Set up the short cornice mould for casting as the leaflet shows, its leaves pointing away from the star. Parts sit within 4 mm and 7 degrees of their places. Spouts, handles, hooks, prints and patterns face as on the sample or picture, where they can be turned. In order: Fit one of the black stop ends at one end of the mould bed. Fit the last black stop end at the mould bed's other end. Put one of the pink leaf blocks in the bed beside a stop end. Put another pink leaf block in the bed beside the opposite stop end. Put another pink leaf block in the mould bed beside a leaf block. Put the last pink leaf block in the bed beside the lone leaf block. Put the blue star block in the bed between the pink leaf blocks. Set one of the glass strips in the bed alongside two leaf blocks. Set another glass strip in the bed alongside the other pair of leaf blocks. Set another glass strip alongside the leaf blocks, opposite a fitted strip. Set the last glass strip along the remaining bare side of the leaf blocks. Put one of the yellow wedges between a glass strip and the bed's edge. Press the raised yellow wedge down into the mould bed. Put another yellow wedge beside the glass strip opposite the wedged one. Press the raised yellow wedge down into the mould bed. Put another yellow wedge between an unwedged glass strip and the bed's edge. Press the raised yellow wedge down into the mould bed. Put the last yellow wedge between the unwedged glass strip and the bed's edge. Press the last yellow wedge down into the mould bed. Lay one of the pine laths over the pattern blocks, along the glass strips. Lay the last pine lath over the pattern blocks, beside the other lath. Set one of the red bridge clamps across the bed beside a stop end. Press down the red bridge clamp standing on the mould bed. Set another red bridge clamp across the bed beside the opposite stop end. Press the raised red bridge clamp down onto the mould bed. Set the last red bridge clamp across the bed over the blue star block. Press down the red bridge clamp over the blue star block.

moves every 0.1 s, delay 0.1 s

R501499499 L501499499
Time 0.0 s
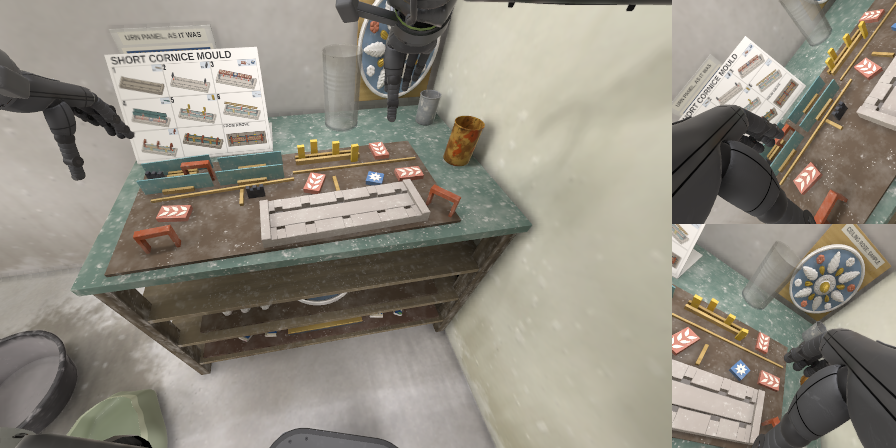C548 R523549357500600500512500599081t513490603i518589604m503590605r489590602l476588586e577503282 L420557334500600500488500401081t513510603i518411604m503410605r489410602l476412586e377528248 E507548

L500500498
L499502498
L496506498500499499500
L493511499500498497500e496512497
L491517499500498496500e494518496
L492522500500499495500e493524497
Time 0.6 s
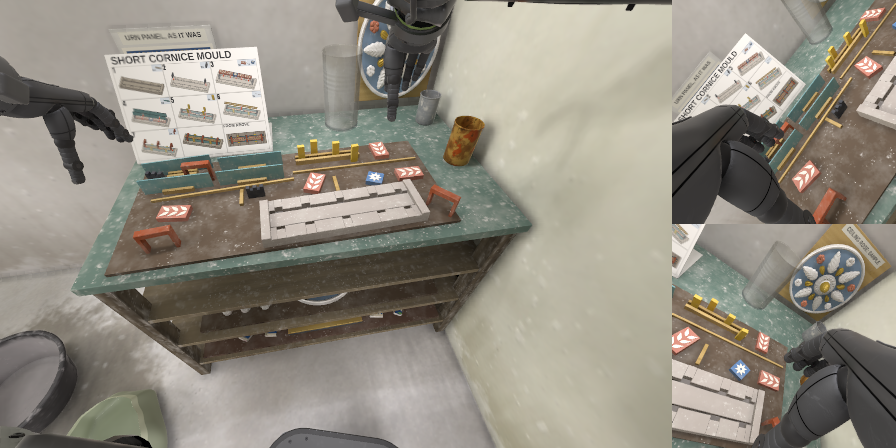C548 R523549357500600500512500599081t513490603i518589604m503590605r489590602l476588586e577503282 L418559334502600500489500401081t513510603i518411604m503410605r489410602l476412586e376530248 E507548

L497527501500500494500e493529500
L504531503500502494500e494533505
L512534505499504495500e495536512
L521534508500507496500e497534519
L530532510500509497500e500530525
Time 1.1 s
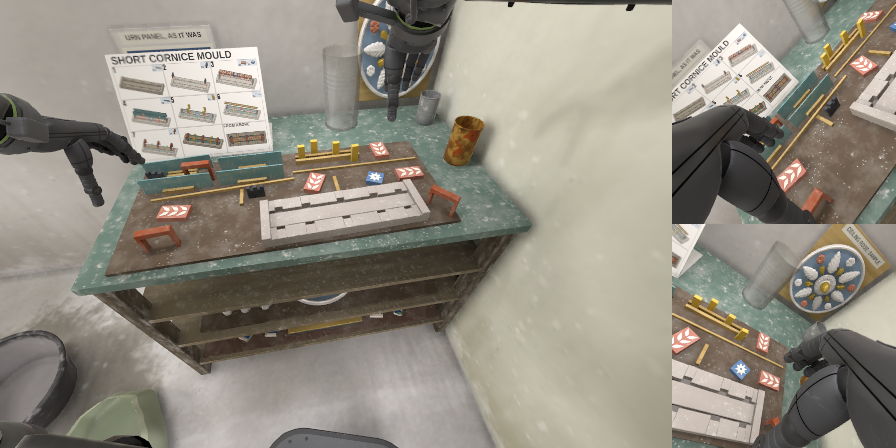C548 R523549357500600500512500599081t513490603i518589604m503590605r489590602l476588586e577503282 L418571335511599499488501401081t513510603i518411604m503410605r489410602l476412586e374543248 E507548

L537529510500511499500e504525529
Re498500501 L541526509500512501500e506519532
L542522507501513503500e508513533
Re499500501 L540516506502514505500e509504531
Re499501501 L537513505502513506500e509499529
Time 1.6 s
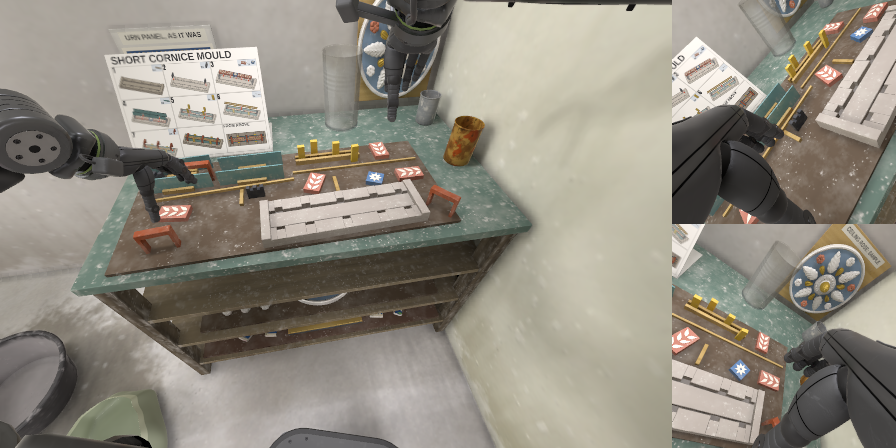C548 R523549357500600500512500599081t513490603i518589604m503590605r489590602l476588586e577503281 L433584340512599497472501404081t513510603i518411604m503410605r489410602l476412586e375553260 E507548

Re499502501 L530510503502511507500e509495525
L523507502502509507500e509494520
L516505501502507505500e507493514
L510503500502504504500
L506501499501502502500
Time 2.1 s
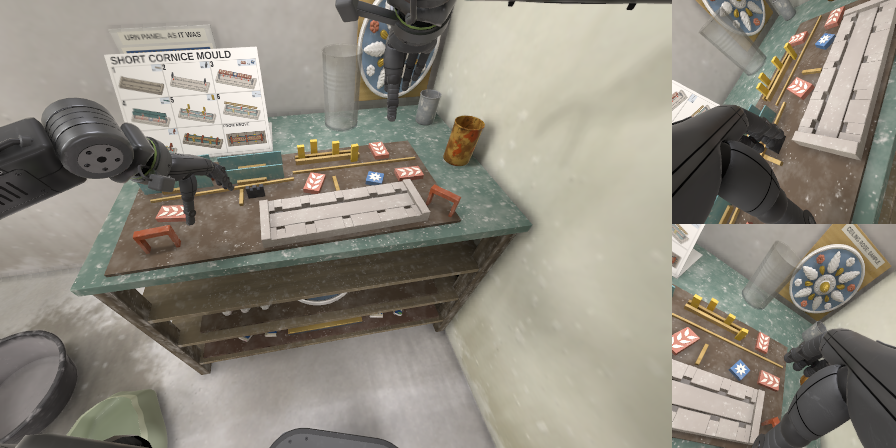C549 R523549357500600500512500599081t513490603i518589604m503590605r489590602l476588586e576503281 L445589342502600499457500410081t513510603i518411604m503410605r489410602l476412586e379552270 E507548

hold
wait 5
L501498498
hold
hold
L501499499
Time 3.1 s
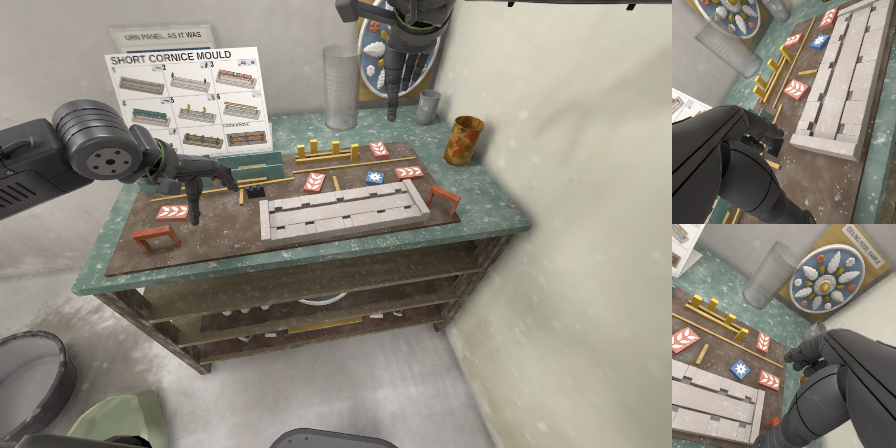C548 R523549357500600500512500599081t513490603i518589604m503590605r489590602l476588586e576503281 L446589342500600500455500411081t513510603i518411604m503410605r489410602l476412586e379551271 E507548

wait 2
R500500498500500501500
R496502496498501506500
R488506492496503516500
R479508488492506527500e513509502
R470507483487509539500e518512502
R463500479481514550500e523515501
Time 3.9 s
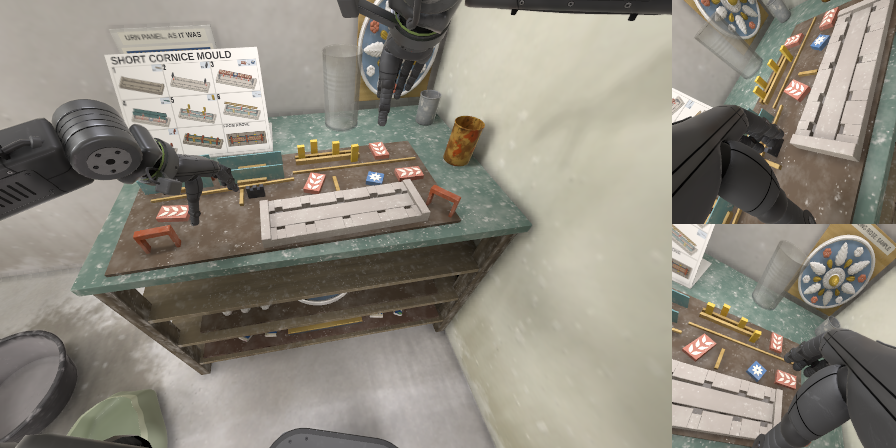C548 R518551355484599495515507599081t513490603i518589604m503590605r489590602l476588586e579505282 L446589342500600500455500411081t513510603i518411604m503410605r489410602l476412586e379551272 E507548

R460490476475519561500e529521501
R462475477467526569500e534525499
R472458483458532576500e537529497
R489444493449536581500e540533495
R513438507440540585500e542536491
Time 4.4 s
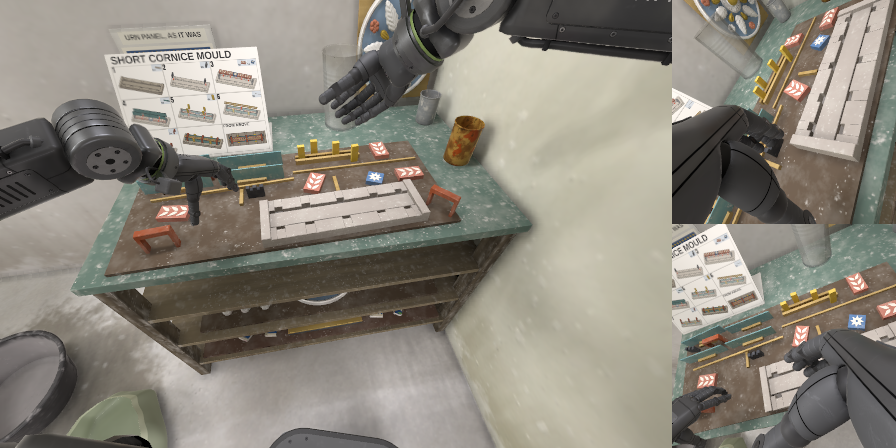C549 R499543345410541485514560579081t513490603i518589604m503590605r489590602l476588586e591513281 L446589342500600500455500411081t513510603i518411604m503410605r489410602l476412586e379551271 E507548

R540441521432542587500e543539487
R566456533425542588500e542540482
R587480538421541588500
R600511535419541587500
R604541525419540585500
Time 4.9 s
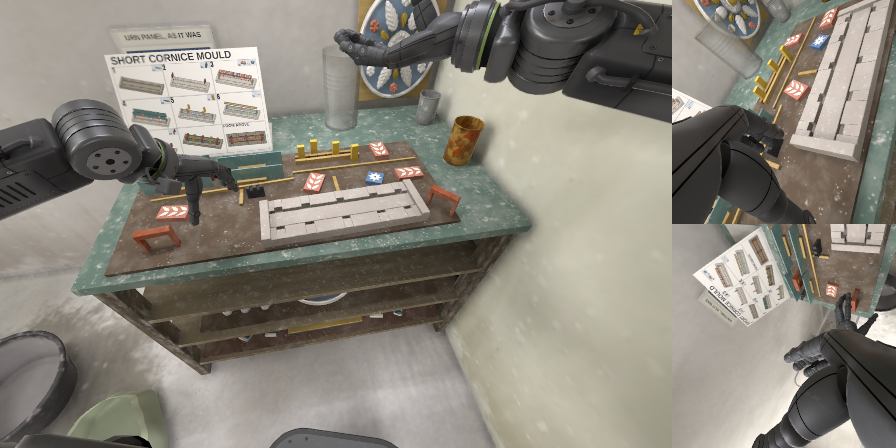C548 R513518355434445551444582514081t513490603i518589604m503590605r489590602l476588586e609528275 L446589342500600500455500411081t513510603i518411604m503410605r489410602l476412586e379551271 E507548

R601567509422541581500
R593586491425542576500
R582597472428543569500
R569599455433544561500
R554592443439543552500
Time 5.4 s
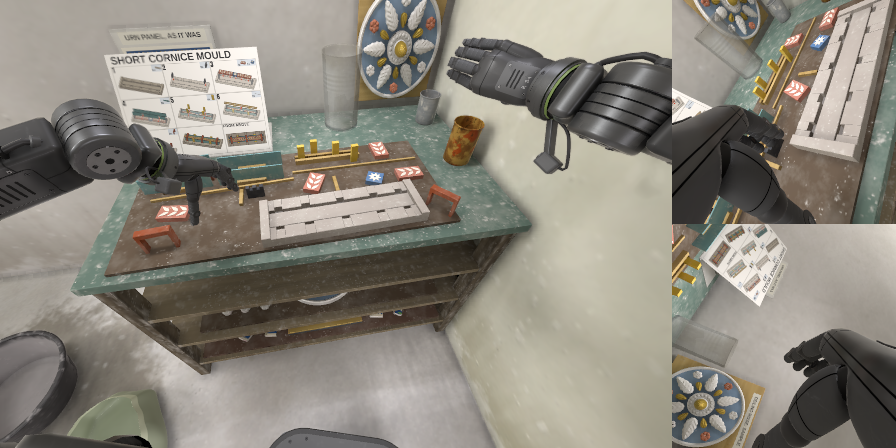C548 R559544363522527594405483527081t513490603i518589604m503590605r489590602l476588586e623543260 L446589342500600500455500411081t513510603i518411604m503410605r489410602l476412586e379551272 E507548

R540579437445540543500
R527562438453535534500
R517546445462528526500
R510532456471521518500
R506519471481514511500
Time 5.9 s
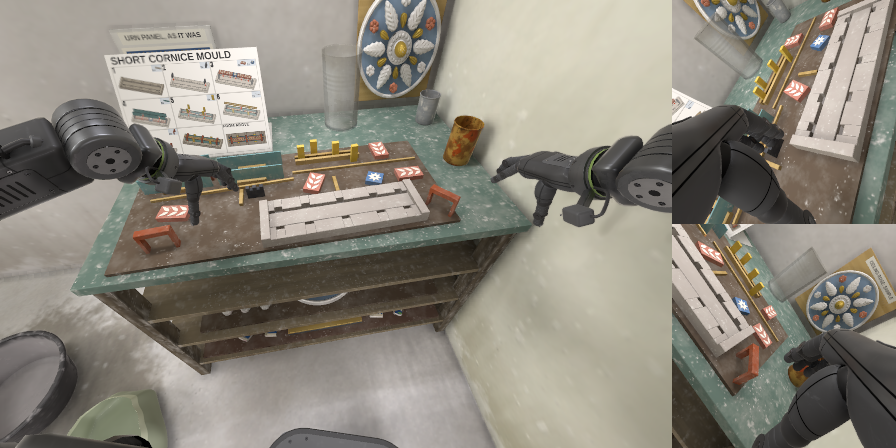C548 R579582337511597523461483590081t513490603i518589604m503590605r489590602l476588586e629549245 L446589342500600500455500411081t513510603i518411604m503410605r489410602l476412586e379551272 E507548

R503509484489507505500
hold
hold
hold
hold
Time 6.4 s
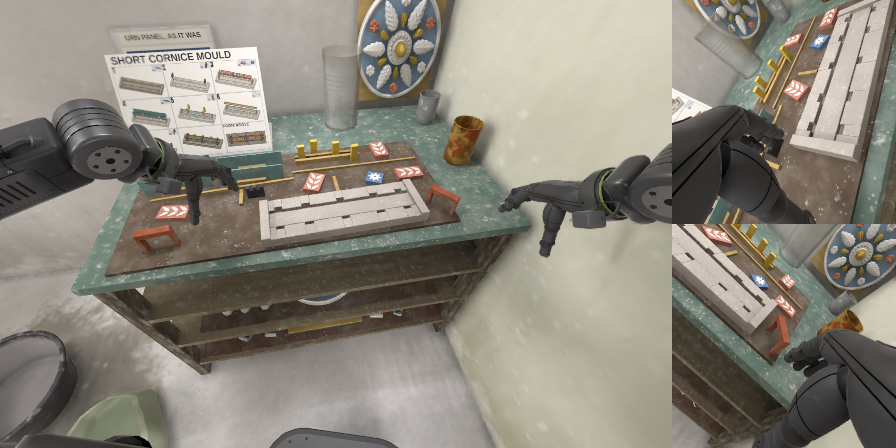C548 R580589326500600500477500597081t513490603i518589604m503590605r489590602l476588586e629550242 L446589342500600500455500411081t513510603i518411604m503410605r489410602l476412586e379551272 E507548

hold
hold
R500499499
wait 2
B502500502
B509502508
B520504518
B532506529
B542508538
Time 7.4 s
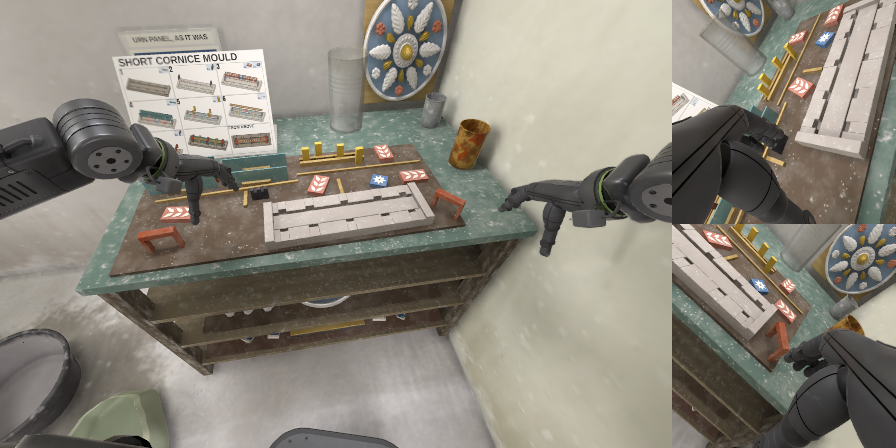C548 R580589327500600500477500597081t513490603i518589604m503590605r489590602l476588586e629550244 L446589343500600500455500411081t513510603i518411604m503410605r489410602l476412586e379551274 E507548

R499501502 B549510544
B553511548
B554512550
B553512549
B549511545
